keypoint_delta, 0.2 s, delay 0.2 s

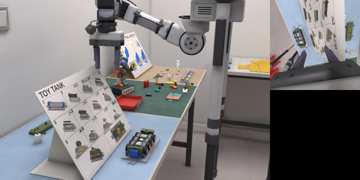R -95 230 1073, 0 100 -1, -95 0 32, 61. Base. Camera 520, 0 28 96, 100 -1 0

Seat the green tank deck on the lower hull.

R394470550500500497500501500
